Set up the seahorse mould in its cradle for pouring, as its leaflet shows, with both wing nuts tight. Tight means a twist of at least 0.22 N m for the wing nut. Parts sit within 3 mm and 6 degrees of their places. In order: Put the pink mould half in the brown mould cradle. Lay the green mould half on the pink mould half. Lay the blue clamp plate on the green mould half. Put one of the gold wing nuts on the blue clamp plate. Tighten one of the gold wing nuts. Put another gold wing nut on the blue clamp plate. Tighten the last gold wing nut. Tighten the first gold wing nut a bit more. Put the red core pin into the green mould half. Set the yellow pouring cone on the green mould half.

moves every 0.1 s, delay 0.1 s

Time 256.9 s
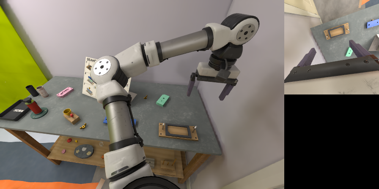C540 R561572334501600500402501519110e475543326

hold
B500501500
B501505500
B502510500
B503515500
B504519500
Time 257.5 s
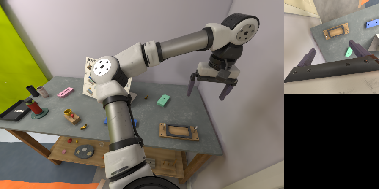C540 R561572334500600500402500519110e474543326

B505523500
B505527500
B506531500
B507534500
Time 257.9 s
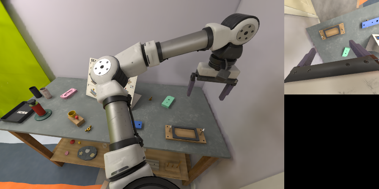C540 R561572334500600500402500519110e475543326

B508537500
B508539500
B508541500
B508542500
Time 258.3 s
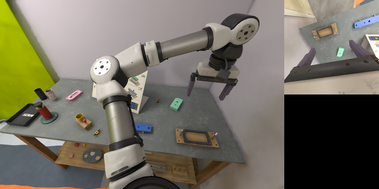C540 R561572334501600500402500519110e473543327

B508543500
B509544501
B509543501
B508542500
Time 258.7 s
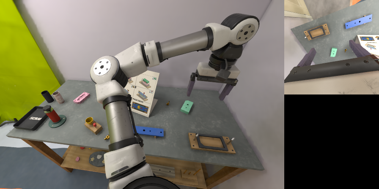C540 R561572334501600500402500519110e475543326

B508540500
B508538500
B507536500
B506533500
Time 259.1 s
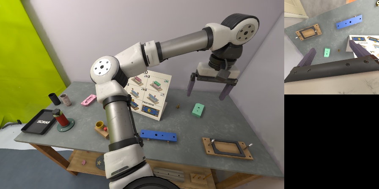C540 R561572334501600500402501519110e475543326

B506530500
B505526500
B505522500
B504518500
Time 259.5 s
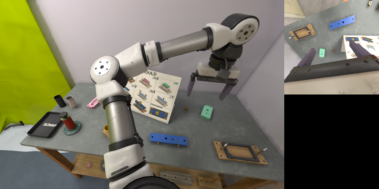C541 R561572334501600500402501519110e475543326

B503513500
B501508500
hold
hold
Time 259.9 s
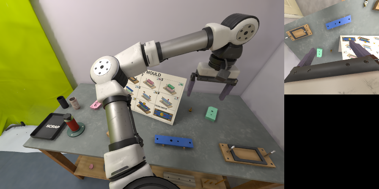C541 R561572334501600500402501519110e475543326

hold
hold
hold
R489505505500494500474
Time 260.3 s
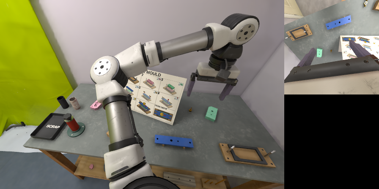C540 R561572334501600500402501519110e475543326

R476511511500486500500
R462517518500479500500
R454521522500473500500
R450524523500470500500
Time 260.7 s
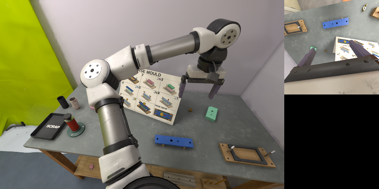C540 R549578339501600500400501495105e461546321

R448524524500470500500
R448524524500470500500
R448524524500470501500
R448524524500470501500
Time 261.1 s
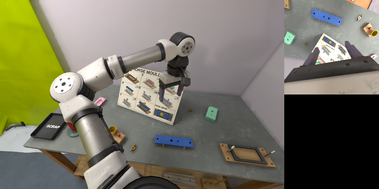C540 R526589349501600500413501451084e445552311

R448524524500470500500
R448524524500470500500
R448524524500470501500
R448524523500471501500
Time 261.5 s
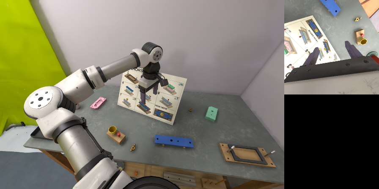C540 R504599360501600500443500418084e435557302

R448524523500471501500
R448524524501470500500
R449524524501470500500
R449524524500470501500
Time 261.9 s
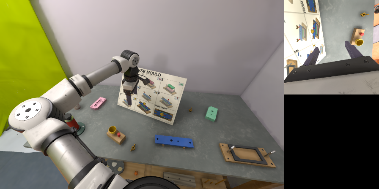C540 R484608369501600500479500402084e430560297

R448524523500470501500
R448524523500470501500
R449524524501470501500
R450524524501470501500
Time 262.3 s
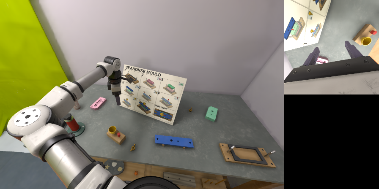C540 R461619379501600499525499403084e428565296

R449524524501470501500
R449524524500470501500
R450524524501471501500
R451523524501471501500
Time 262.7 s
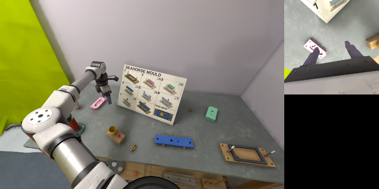C540 R439629390500600499565499424084e431571300

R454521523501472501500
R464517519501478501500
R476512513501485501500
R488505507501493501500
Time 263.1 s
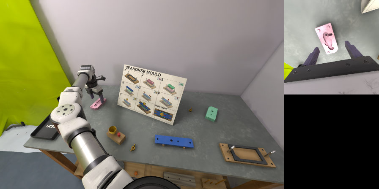C541 R419639398500600500590499456084e440577311

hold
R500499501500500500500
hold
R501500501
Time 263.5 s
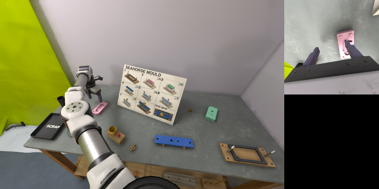C540 R415640400500600500593500462084e443578314

R503500499
R508501491
R514502480
R518503473500501500500
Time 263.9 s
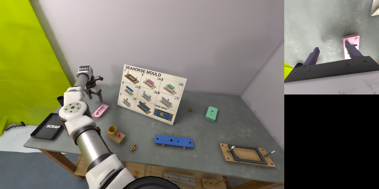C541 R417640399500600500593500462084e440578311

R520504471
R517508477
R511514486
R505519494
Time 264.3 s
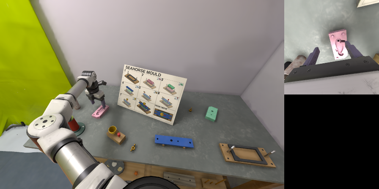C540 R425642388499600500592501461084e429577298

R501520498
R500513499
R500512499499500501460
R499512500499500502460
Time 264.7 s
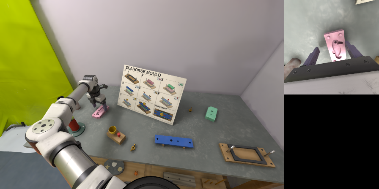C540 R426647387501600500592499461084e428580297

R499511500500500502460
R498511500500500502460
R493511502501499503460
R494511501501500503460
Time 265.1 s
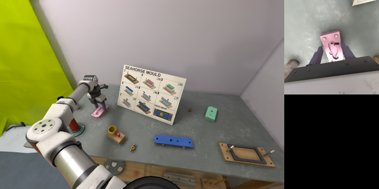C540 R427647386503600500592497461048e428580297

R496511500500500503460
R497512500500500503461
R501502501500500499509
hold
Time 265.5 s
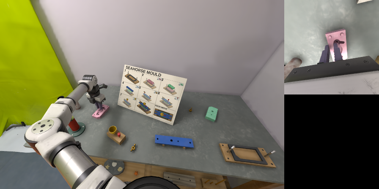C540 R426647386501600501592500461000e428579296

R501502501499500498500
hold
hold
hold
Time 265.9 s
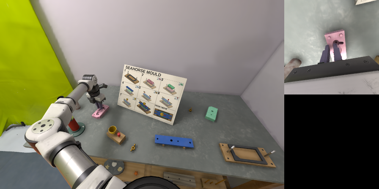C540 R426646386502600500592498461020e428579296

hold
R500494500
R501488499500500500540
R503487495500501501540
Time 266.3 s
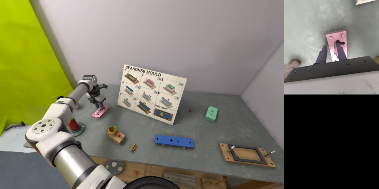C540 R426646386502600500592498461030e428579296

R505489490500502501540
R506491488500503501540
R506491489500503501540
R504495494500502501531
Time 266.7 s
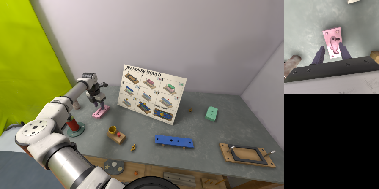C540 R428641383501600500591500459053e426576293

R502499498
hold
R500500500
hold
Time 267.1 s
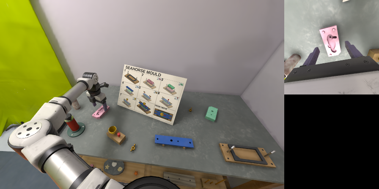C540 R429640381500600500590500457084e425575291

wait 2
R499510499
R499520497
R499523498
R499519499
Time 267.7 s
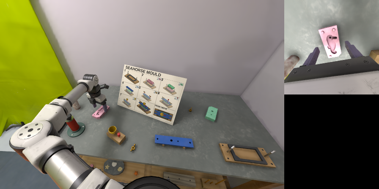C540 R429645380500600500590500457084e424578291

R500511500
hold
hold
R500500500500500500460
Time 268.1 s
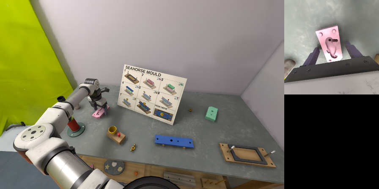C540 R429649380500600500590500457084e425579291

R500500500500500500460
R500500500500500500460
hold
R500500500500500500460
R500500500500500500460
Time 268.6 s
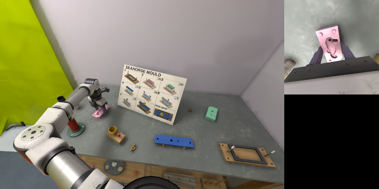C540 R429649380500600500590500457055e425579291

R500500500500500500490
R500500500500500500490
R500500500500500500490
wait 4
R500486500
R502473499
R512470496500502500500
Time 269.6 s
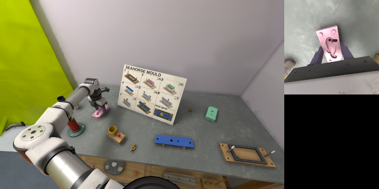C541 R429647380500600500590500457053e425578290

R525476492500505500500
R541482487500509500500
R553485483500511500500
R559486481499512499500
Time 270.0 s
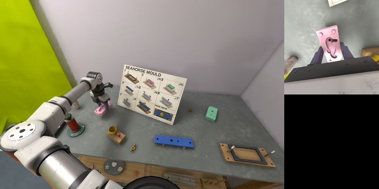C541 R443636376499600501586501448053e423571287

R560486481499513499500
R560487481499513499500e503496505
R561487480500512500500
R561487480500512500500
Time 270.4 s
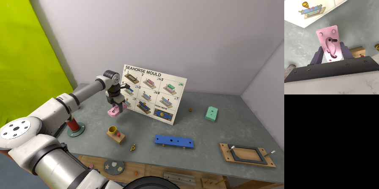C540 R465631368500600500576500435053e424568288

R560486481500512499500
R560487481499512499500
R561487481499513500500
R561487481500513500500
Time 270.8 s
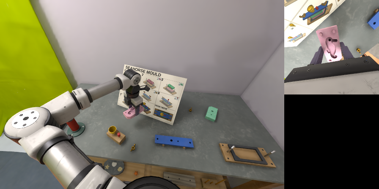C540 R495625359500600500561500421053e430563298

R560487480500512499500
R560487480500512499500
R560487480500512499500
R561489481500511500500
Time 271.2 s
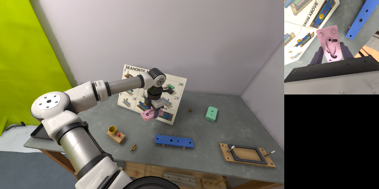C540 R521619350500600500545500411053e442559311

R561491480500510500500
R561492480500509499500
R561493480500508499500
R561494480500507500500e552499527
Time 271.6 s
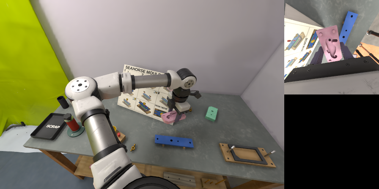C540 R547615341500600500532500405053e462556324

R561495480500507500500e554498523
R561495480500507499500
R560495480500507499500
R561495480500507500500
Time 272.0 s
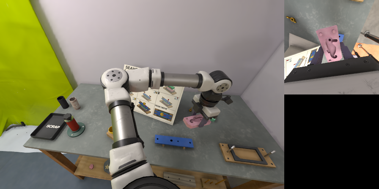C540 R574613333500600500521500402053e487555333

R561495480500507500500
R561495479500508499500
R560495479501508499500
R560495480501507499500
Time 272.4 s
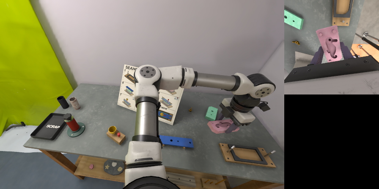C540 R597612325499600499511500401053e507554335

R559496480500507499500
R553503482500507500500
R545512485500507500500
R534525489500506499500
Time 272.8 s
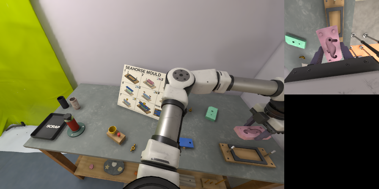C540 R622611317499600500501500400053e533555330

R523537492501505499500
R512548496501505499500
R504554498500504500500
R499547499500503500500
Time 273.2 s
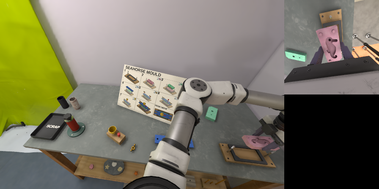C540 R633626313500600500492500400053e545563327

R499533500500502500500
R499516500
R499505500
hold
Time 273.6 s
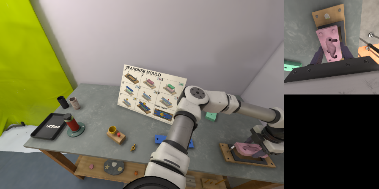C540 R634641312500600500489500401053e546571327

hold
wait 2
R497501497500501500500
R494504494
R495506495500501500500
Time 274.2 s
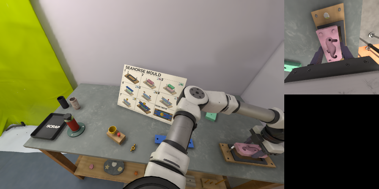C540 R633641311500600500489500401053e545571327

R497506497
R499508499
R500509500
hold
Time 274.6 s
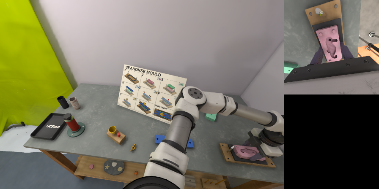C540 R631645310500600500488500401053e544572328

R500501499
hold
hold
R500502500500500500519
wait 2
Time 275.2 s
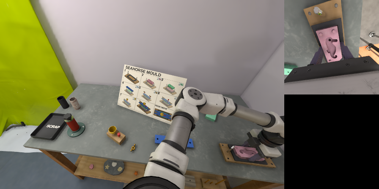C540 R631646310500600500488500401053e544573328

hold
hold
hold
R500493500
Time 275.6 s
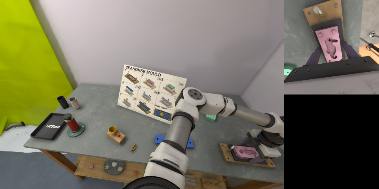C540 R631646310500600500488500401072e544573328

R500480500
R499472506500505500512
R498474517500513500500
R495478531500522500500
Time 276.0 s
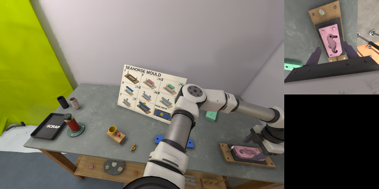C540 R631638312500600500482500402072e544569328

R493482544499531500500
R491488550499537500500
R491496551500539500500
R491503550500540501500
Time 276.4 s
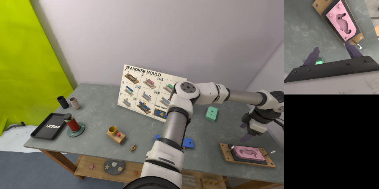C540 R628631331500600500439500421084e538567330

R490507550500540501500
R490509550500540500500
R490510549500540500500
R491510547500540500500
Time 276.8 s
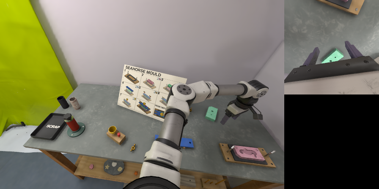C540 R623635356500600500403500476084e536572331

R492510544500539500500
R493510538500539500500
R494510532500538500500
R496509524500533500500
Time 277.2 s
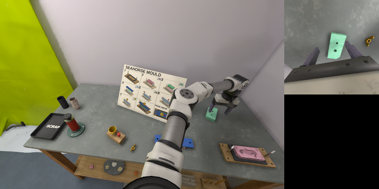C540 R620638371500600499404500527084e539575330

R498506516501525500500
R500503509501516500500
hold
hold
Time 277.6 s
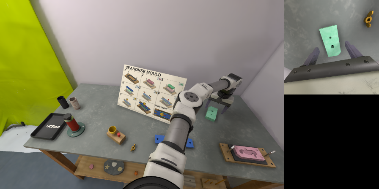C540 R619641377500600500418500557084e543577329

hold
R500511499
R501521499
R501525499
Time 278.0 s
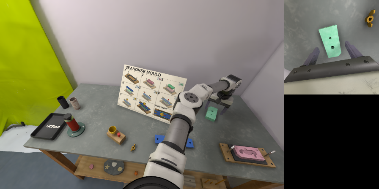C540 R619644377500600500417500556084e543578329

R501520499
R500511499
R500503500
hold
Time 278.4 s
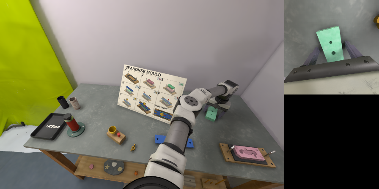C540 R620651377500600500417500556084e544583328

R500500500500500500460
R500500500500500500460
R500500500500500500460
hold
R500500500500500500460
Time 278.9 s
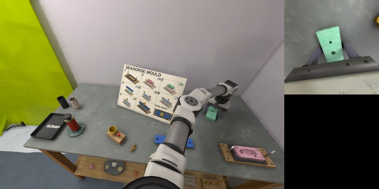C540 R620651377500600500417500556060e544583328

R500500500500500500460
R500500500500500500490
R500500500500500500490
R500500500500500500490
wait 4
R500487500
R501474498500499500500
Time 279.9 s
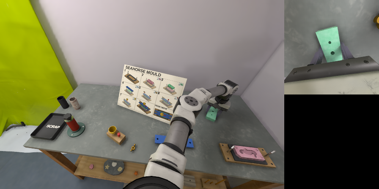C540 R620651377500600500417500556053e544583328

R504469491500492500500
R509473481500484500500
R514478470500473500500
R518482462500465500500
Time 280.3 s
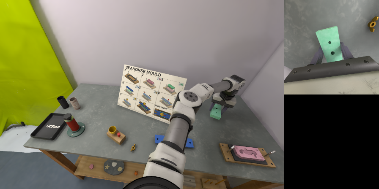C540 R622638371500600500409500541053e542575329

R517487463500462500500
R514490468500461500500
R511494472500460500500
R509497472501460500500
